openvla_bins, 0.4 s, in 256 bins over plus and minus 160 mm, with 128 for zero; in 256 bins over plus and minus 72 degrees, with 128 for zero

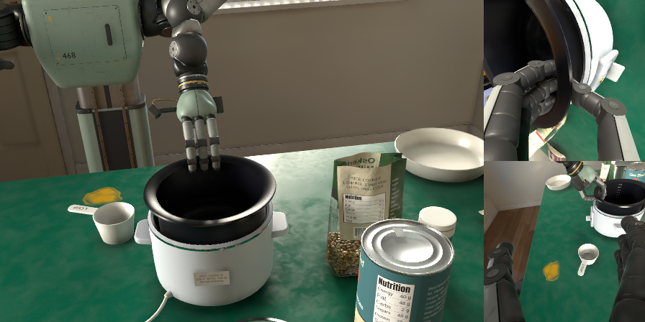R -477 -161 1004, 94 18 29, 16 53 -83, 126, tips 0 -75 145, 23 74 147, 0 74 147, -23 74 147. L -75 7 1011, 14 98 -11, -12 13 98, 0, tips 0 6 142, 23 -13 145, 0 -8 147, -23 -13 145. Camera 679, -4 -88 -48

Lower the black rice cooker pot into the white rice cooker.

128 128 128 128 128 128 255 128 128 128 128 128 128 128 128 128 128 128 128 129 146 136 133 127 129 0 128 128 128 128 128 128 128 128 128 128 128 128
